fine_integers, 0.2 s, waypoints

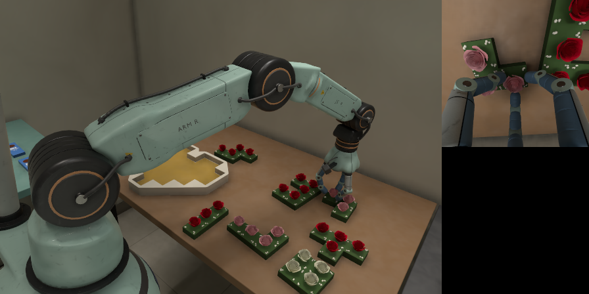R 629 -201 859, -1 1 -100, 57 82 0, 34, tips 0 -25 146, 22 12 147, -22 12 147. Base. Camera -179 -437 1421, 67 57 -48, 66 -75 3
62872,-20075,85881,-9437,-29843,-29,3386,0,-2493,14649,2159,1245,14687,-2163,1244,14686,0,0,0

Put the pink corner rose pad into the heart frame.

62905,-20097,85547,-9424,-29869,-10,2461,0,-2011,14648,1666,949,14684,-1670,948,14683,-3,-1,0
